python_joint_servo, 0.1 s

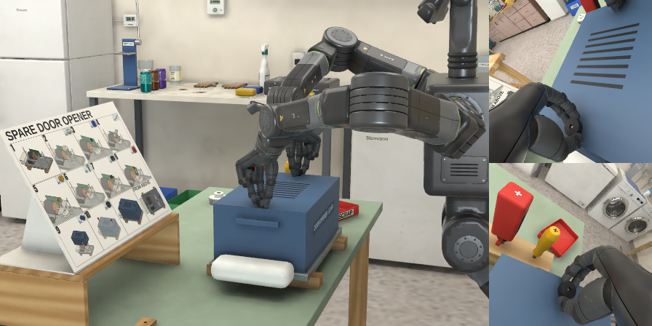R joints 116 8 -116 94 -65 105 1, 397 -80 198, 0 0 -100, -27 -96 0, 18, tips 16 30 124, 24 64 125, 6 63 124, -10 42 56, -22 42 51. L joints 131 64 -133 120 99 -39 1, 420 219 199, 0 -1 -100, -68 74 -1, 18, tips 15 -31 124, 25 -63 125, 7 -65 125, -10 -43 56, -22 -42 51. Torso joints 297. Base. Camera 59 1720 630, 25 -94 -22, -97 -26 0
right.servo_j([2.020, 0.131, -2.021, 1.634, -1.138, 1.828, 0.024])
right.gripper.move(0.018)
right.move_thumb(0.016, 0.030, 0.124)
right.move_index(0.024, 0.064, 0.125)
right.move_middle(0.006, 0.063, 0.124)
right.move_ring(-0.010, 0.042, 0.056)
right.move_little(-0.022, 0.042, 0.051)
left.servo_j([2.289, 1.123, -2.327, 2.100, 1.736, -0.677, 0.026])
left.gripper.move(0.018)
left.move_thumb(0.015, -0.031, 0.124)
left.move_index(0.025, -0.063, 0.125)
left.move_middle(0.007, -0.065, 0.125)
left.move_ring(-0.010, -0.043, 0.056)
left.move_little(-0.022, -0.042, 0.051)
torso.move(0.297)
base.move(0.000, 0.000, 0.000)

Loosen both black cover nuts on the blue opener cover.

right.servo_j([2.058, 0.163, -2.004, 1.804, -1.335, 1.777, -0.221])
right.gripper.move(0.003)
right.move_thumb(0.018, 0.057, 0.114)
right.move_index(0.022, 0.050, 0.120)
right.move_middle(0.006, 0.054, 0.120)
right.move_little(-0.022, 0.041, 0.052)
left.servo_j([2.230, 1.138, -2.225, 2.207, 1.336, -0.814, 0.663])
left.gripper.move(0.004)
left.move_thumb(0.017, -0.057, 0.114)
left.move_index(0.022, -0.051, 0.121)
left.move_middle(0.006, -0.052, 0.120)
left.move_ring(-0.010, -0.042, 0.056)
left.move_little(-0.022, -0.041, 0.051)
torso.move(0.296)
base.move(0.000, 0.000, 0.001)
